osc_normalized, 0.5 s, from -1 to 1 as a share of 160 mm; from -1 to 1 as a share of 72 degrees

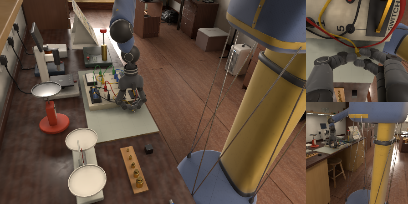R 584 -74 790, -4 8 -100, -99 -11 3, 0, tips 0 -12 159, 15 15 162, -15 2 157. Base. Camera 733 730 1431, -24 -77 -59, -97 23 9

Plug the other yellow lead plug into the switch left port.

[0.000, 0.000, 0.000, 0.000, 0.000, 0.000, 0.83, 0.000, -0.091, 0.026, 0.000, 0.087, 0.025, 0.000, 0.107, 0.024, 0.000, 0.000, 0.000]
